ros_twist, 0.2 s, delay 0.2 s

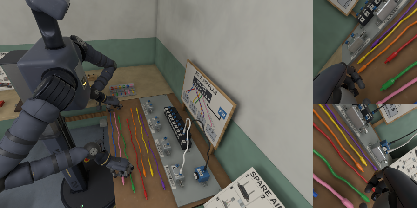R 267 -338 46, 8 -33 -94, 100 4 7, 11, tips 17 29 106, 18 65 108, 7 43 74, -10 40 66, -21 39 59. L 239 164 48, 4 21 -98, -99 -11 -7, 10, tips 18 -29 106, 18 -65 108, 6 -43 74, -10 -40 66, -21 -39 60. Base. Camera 304 -762 843, 19 75 -63, 98 -21 4

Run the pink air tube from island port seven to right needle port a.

right_twist: {linear: {x: -0.007, y: 0.001, z: -0.002}, angular: {x: -0.02, y: -0.01, z: -0.02}}
right_gripper: {position: 0.011}
right_thumb: {thumb_x: 0.000, thumb_y: 0.000, thumb_z: 0.000}
right_index: {index_x: 0.000, index_y: 0.000, index_z: 0.000}
right_middle: {middle_x: 0.000, middle_y: 0.000, middle_z: 0.000}
right_ring: {ring_x: 0.000, ring_y: 0.000, ring_z: 0.000}
right_little: {little_x: 0.000, little_y: 0.000, little_z: 0.000}
left_twist: {linear: {x: 0.000, y: 0.000, z: 0.000}, angular: {x: 0.00, y: 0.00, z: 0.00}}
left_gripper: {position: 0.011}
left_thumb: {thumb_x: 0.000, thumb_y: 0.000, thumb_z: 0.000}
left_index: {index_x: 0.000, index_y: 0.000, index_z: 0.000}
left_middle: {middle_x: 0.000, middle_y: 0.000, middle_z: 0.000}
left_ring: {ring_x: 0.000, ring_y: 0.000, ring_z: 0.000}
left_little: {little_x: 0.000, little_y: 0.000, little_z: 0.000}
cmd_vel: {linear: {x: 0.000, y: 0.000}, angular: {z: 0.00}}
